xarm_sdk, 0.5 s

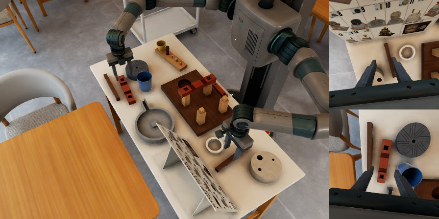R 720 -248 131, 0 -1 -100, -99 12 0, 68. L 528 430 177, 0 0 -100, 0 -100 0, 51. Base. Camera 1015 804 1258, -27 -53 -81, -87 49 -4
right.set_servo_cartesian([719.6, -248.2, 130.8, -179.9, -0.3, -96.7])
right.set_gripper_position(450)
left.set_servo_cartesian([527.6, 430.2, 177.1, 179.9, -0.1, 0.0])
left.set_gripper_position(335)
base.move(0.0, 0.0, 0.0)

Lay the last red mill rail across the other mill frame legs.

right.set_servo_cartesian([721.3, -251.2, 73.2, -179.9, -0.2, -96.6])
left.set_servo_cartesian([527.8, 430.0, 177.1, 179.9, -0.1, -0.1])
base.move(-0.1, 0.1, 0.0)
